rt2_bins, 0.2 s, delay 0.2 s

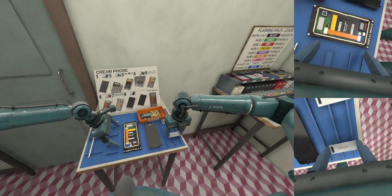R 399 -212 33, -1 0 -100, 3 -100 -1, 65. L 437 79 44, 1 -50 -87, -100 -3 0, 108. Base. Camera 116 -16 479, 80 -14 -58, -18 -98 0

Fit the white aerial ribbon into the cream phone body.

0 128 128 128 128 128 128 108 122 158 126 128 128 128 4 128 128 128
